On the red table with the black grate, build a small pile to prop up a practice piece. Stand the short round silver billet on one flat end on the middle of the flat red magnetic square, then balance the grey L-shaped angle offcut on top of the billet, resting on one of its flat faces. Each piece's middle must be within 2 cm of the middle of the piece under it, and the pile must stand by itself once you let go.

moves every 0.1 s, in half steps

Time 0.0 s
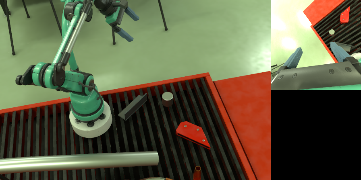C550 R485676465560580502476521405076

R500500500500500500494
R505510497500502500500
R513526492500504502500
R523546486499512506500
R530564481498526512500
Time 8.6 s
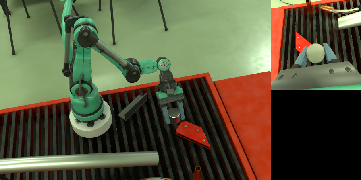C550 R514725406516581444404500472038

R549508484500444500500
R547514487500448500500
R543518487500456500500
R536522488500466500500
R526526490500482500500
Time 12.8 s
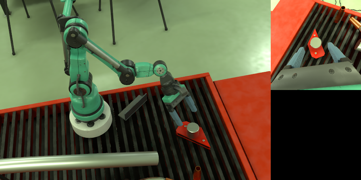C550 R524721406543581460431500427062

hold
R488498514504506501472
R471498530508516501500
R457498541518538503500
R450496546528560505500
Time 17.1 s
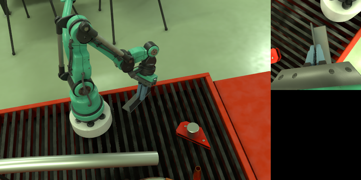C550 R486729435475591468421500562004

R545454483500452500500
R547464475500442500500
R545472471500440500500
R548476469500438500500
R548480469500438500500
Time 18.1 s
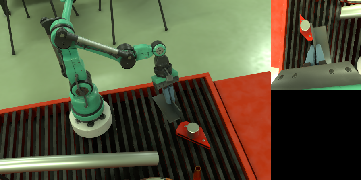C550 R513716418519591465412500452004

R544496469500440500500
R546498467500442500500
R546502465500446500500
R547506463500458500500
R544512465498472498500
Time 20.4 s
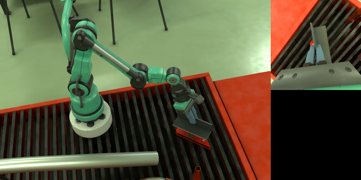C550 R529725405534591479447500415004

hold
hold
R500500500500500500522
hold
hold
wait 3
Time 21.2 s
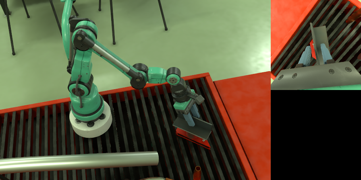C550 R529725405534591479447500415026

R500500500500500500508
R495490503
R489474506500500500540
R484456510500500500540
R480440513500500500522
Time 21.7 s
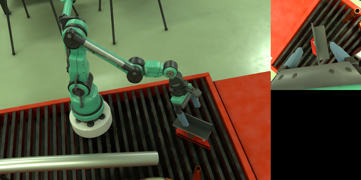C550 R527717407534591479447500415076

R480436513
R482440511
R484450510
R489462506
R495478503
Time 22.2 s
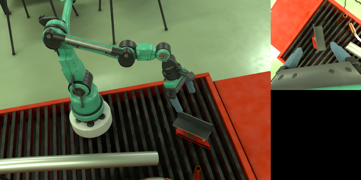C550 R523703409534591479447500415076

hold
hold
hold
hold
hold
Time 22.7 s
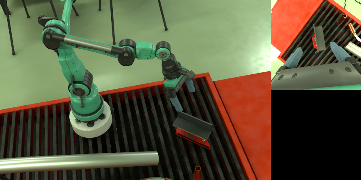C550 R523703409534591479447500415076

hold
hold
hold
hold
hold
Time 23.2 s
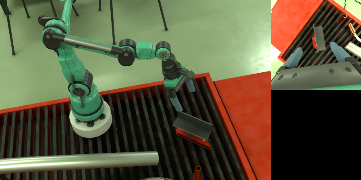C550 R523703409534591479447500415076

done
